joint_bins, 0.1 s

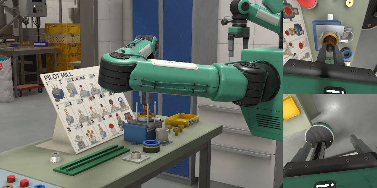R joints 123 60 -86 118 122 -110 65, 417 -284 304, 0 0 -100, 0 -100 0, 110. L joints 102 58 -87 120 102 -98 -26, 480 262 152, 0 -1 -100, -100 -2 0, 19. Torso joints 576. Camera -549 1366 440, 68 -71 -17, -72 -69 0

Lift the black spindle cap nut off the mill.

128 128 128 128 128 128 128 255 131 128 125 128 128 130 172 0 128
